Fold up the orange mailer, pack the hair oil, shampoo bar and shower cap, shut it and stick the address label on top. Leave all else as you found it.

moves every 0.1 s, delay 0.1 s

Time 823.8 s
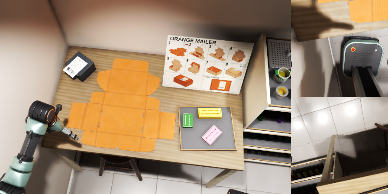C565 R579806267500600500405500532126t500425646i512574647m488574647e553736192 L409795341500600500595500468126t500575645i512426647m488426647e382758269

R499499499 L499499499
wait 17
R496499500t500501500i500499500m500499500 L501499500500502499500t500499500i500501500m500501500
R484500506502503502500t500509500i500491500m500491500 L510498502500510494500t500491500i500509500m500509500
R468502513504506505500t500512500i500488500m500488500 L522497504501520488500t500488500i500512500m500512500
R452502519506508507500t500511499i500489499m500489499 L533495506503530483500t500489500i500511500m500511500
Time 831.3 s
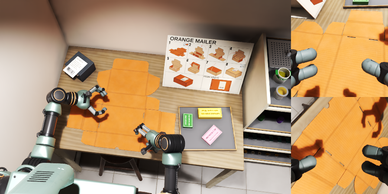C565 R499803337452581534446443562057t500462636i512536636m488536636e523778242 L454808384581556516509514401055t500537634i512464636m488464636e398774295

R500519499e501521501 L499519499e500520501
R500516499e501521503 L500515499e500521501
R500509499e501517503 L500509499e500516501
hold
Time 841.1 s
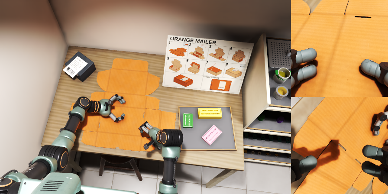C565 R504821346459586530444451566056t500463636i512536636m488536636e522796254 L473846390582555517510515402055t500535633i512464636m488463636e411781311

Lt500503503m500499502
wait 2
Lm500500502
R500501502
hold
Lt500504502
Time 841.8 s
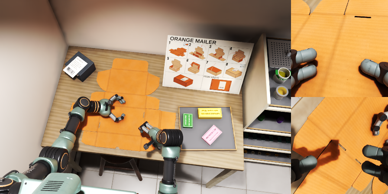C565 R504821346459586530444451567056t500463636i512536636m488536636e522797254 L473846390582555517510515402054t500535634i512464636m488463636e411783310

hold
Lm500500501
L496519494500501502500m500500501
L494523492500502503500
L493524492t500504503e498503500
L493524492499501503500t500505503m500501501
R500501503500500500500 Lt500506503m500502501
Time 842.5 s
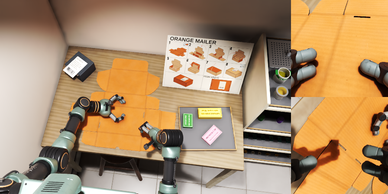C565 R505821345459586530444451566056t500463636i512536636m488536636e522797254 L473846390582555516509515402054t500534633i512464636m488462636e411783310

Lm500503501
R499502503 Lt500507503
R492508499500499501500 Lt500508504m500504501
R483517494501498503500 L492523493
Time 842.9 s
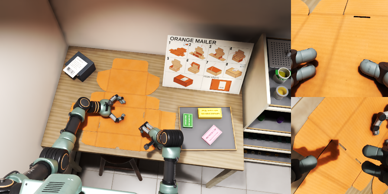C565 R505821345459586530444450566056t500463636i512536636m488536636e522797254 L473846390582555517510515402054t500534632i512464636m488462636e411784310

R475526489502498504500 L492523493m500505501
R471532485503498504500 Lt500508504
R473529486503498504500 L492522493
R479523489503499503500 Lt500508504m500505501
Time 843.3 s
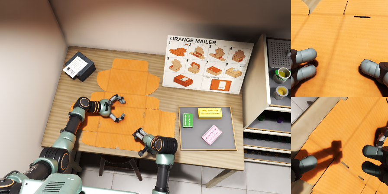C565 R495831340454583531445446563056t500463636i512536636m488536636e512797245 L473846390582555516509515402054t500535633i512464636m488462636e410784310

R487520494 Lt500509503
R493519500
R497516504 Lm500505500
R499514504 Lt500509503m500505500
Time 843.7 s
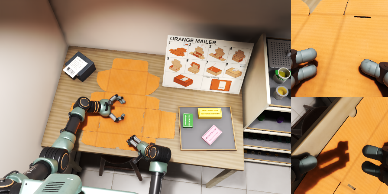C565 R489839336451581533446442561056t500463636i512536636m488536636e506796239 L473846390582555516510515402054t500535633i512464636m488463637e411784310

R500509503 L493523492m500505500
R500504504
R500503506
R500502509t500498501
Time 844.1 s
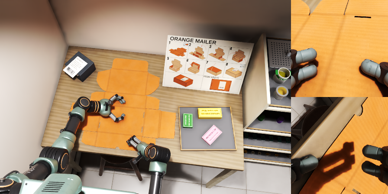C565 R489843337452581533446442561055t500464635i512536636m488536636e506796240 L473846390582555517510515402054t500535633i512464636m488463636e411783310

R500502509t500497501
R501502510 Lm500506499
R501502510t500497502
R502502511
